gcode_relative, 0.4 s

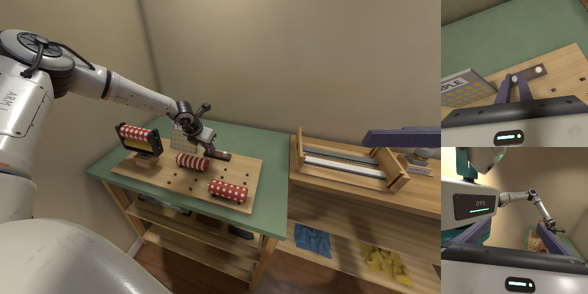R 354 -68 370, -44 90 -7, 89 44 8, 128. L 602 388 51, 50 0 -87, 0 -100 0, 18. Camera 143 46 508, 67 42 -62, 53 -85 0

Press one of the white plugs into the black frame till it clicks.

T2 G91 G1 X0.2 Y-0.3 Z4.8 A0.0 B0.0 C0.0 S0.2
